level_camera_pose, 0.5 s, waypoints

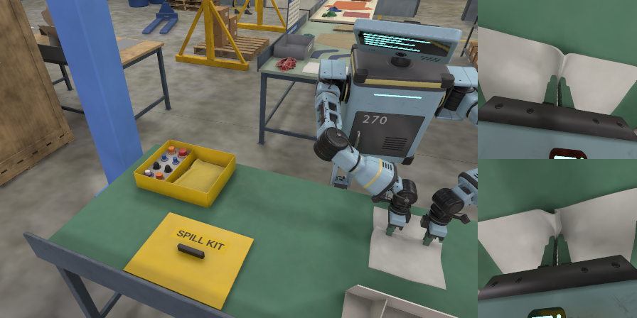R 579 960 820, 0 100 0, 35 0 94, 5. L 700 961 771, 0 100 0, -36 0 -93, 5. Base. Camera 996, -1 59 81, 100 1 0
R645740455500600500535500594005 L675740443500600500464500407005 B500500500

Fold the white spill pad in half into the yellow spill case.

R645730455500600501536499593003 L675730443499600500464500407003
